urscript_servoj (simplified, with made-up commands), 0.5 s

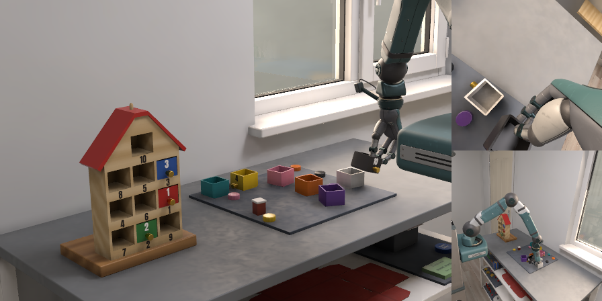R joints 26 45 105 29 68, 504 -175 101, 4 60 -80, -5 -80 -60, 3, tips 15 36 124, 21 53 125, 4 55 125. Torso joints 789. Base. Camera -755 1270 638, 77 -58 -26, -61 -79 -3
servoj([0.4543, 0.7862, 1.8407, 0.5112, 1.1815])
rq_move(248)
set_thumb([0.015, 0.036, 0.124])
set_index([0.021, 0.053, 0.125])
set_middle([0.004, 0.055, 0.125])
set_torso([0.789])
set_base([0.000, 0.000, 0.0000])

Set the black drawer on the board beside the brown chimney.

servoj([0.2701, 0.7884, 1.8352, 0.5314, 1.5595])
rq_move(254)
set_thumb([0.015, 0.038, 0.124])
set_index([0.021, 0.052, 0.125])
set_base([0.000, 0.000, 0.0002])
